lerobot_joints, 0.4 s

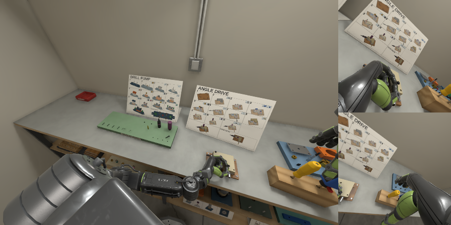R joints 92 52 -64 120 -110 98 -117, 457 -193 314, 0 0 -100, 100 0 0, 96, tips 15 -12 123, 21 106 124, 4 106 125, -13 107 122, -28 104 102. L joints 13 22 -61 107 -50 -44 157, 454 -38 55, 53 -82 -22, -84 -54 -1, 0, tips 18 -37 106, 20 -51 108, 7 -45 64, -10 -42 58, -22 -41 52. Torso joints 458. Base. Head 36 40. Camera 92 48 597, 62 45 -64, 58 -81 0
{"right_j1.pos": 91.7, "right_j2.pos": 51.5, "right_j3.pos": -63.8, "right_j4.pos": 120.5, "right_j5.pos": -109.6, "right_j6.pos": 98.2, "right_j7.pos": -117.5, "right_grip.pos": 100, "right_thumb_x.pos": 15.0, "right_thumb_y.pos": -12.0, "right_thumb_z.pos": 123.1, "right_index_x.pos": 21.1, "right_index_y.pos": 105.7, "right_index_z.pos": 124.2, "right_middle_x.pos": 4.0, "right_middle_y.pos": 106.3, "right_middle_z.pos": 125.3, "right_ring_x.pos": -12.5, "right_ring_y.pos": 106.7, "right_ring_z.pos": 121.6, "right_little_x.pos": -28.1, "right_little_y.pos": 104.4, "right_little_z.pos": 102.2, "left_j1.pos": 12.7, "left_j2.pos": 22.4, "left_j3.pos": -60.7, "left_j4.pos": 107.0, "left_j5.pos": -50.5, "left_j6.pos": -44.5, "left_j7.pos": 157.1, "left_grip.pos": 0, "left_thumb_x.pos": 17.6, "left_thumb_y.pos": -37.4, "left_thumb_z.pos": 106.2, "left_index_x.pos": 19.8, "left_index_y.pos": -51.4, "left_index_z.pos": 107.7, "left_middle_x.pos": 6.6, "left_middle_y.pos": -44.8, "left_middle_z.pos": 64.3, "left_ring_x.pos": -9.7, "left_ring_y.pos": -41.7, "left_ring_z.pos": 57.8, "left_little_x.pos": -21.8, "left_little_y.pos": -41.4, "left_little_z.pos": 51.8, "t1.pos": 458.1, "forward.pos": 0.0, "left.pos": 0.0, "turn_left.pos": 0.0, "pan.pos": 35.5, "tilt.pos": 39.9}

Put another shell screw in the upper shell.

{"right_j1.pos": 91.6, "right_j2.pos": 51.6, "right_j3.pos": -63.9, "right_j4.pos": 120.5, "right_j5.pos": -109.7, "right_j6.pos": 98.2, "right_j7.pos": -117.4, "right_grip.pos": 100, "right_thumb_x.pos": 14.9, "right_thumb_y.pos": -12.0, "right_thumb_z.pos": 123.1, "right_index_x.pos": 21.1, "right_index_y.pos": 105.6, "right_index_z.pos": 124.3, "right_middle_x.pos": 3.9, "right_middle_y.pos": 106.3, "right_middle_z.pos": 125.3, "right_ring_x.pos": -12.6, "right_ring_y.pos": 106.7, "right_ring_z.pos": 121.6, "right_little_x.pos": -28.2, "right_little_y.pos": 104.3, "right_little_z.pos": 102.2, "left_j1.pos": 11.1, "left_j2.pos": 22.0, "left_j3.pos": -59.0, "left_j4.pos": 106.6, "left_j5.pos": -51.3, "left_j6.pos": -42.8, "left_j7.pos": 156.6, "left_grip.pos": 0, "left_thumb_x.pos": 18.3, "left_thumb_y.pos": -40.8, "left_thumb_z.pos": 104.4, "left_index_x.pos": 20.4, "left_index_y.pos": -48.3, "left_index_z.pos": 105.4, "left_middle_x.pos": 6.6, "left_middle_y.pos": -44.8, "left_middle_z.pos": 64.2, "left_ring_x.pos": -9.8, "left_ring_y.pos": -41.1, "left_ring_z.pos": 58.2, "left_little_x.pos": -21.5, "left_little_y.pos": -41.5, "left_little_z.pos": 51.6, "t1.pos": 459.0, "forward.pos": 0.0, "left.pos": 0.1, "turn_left.pos": 0.0, "pan.pos": 35.7, "tilt.pos": 39.9}
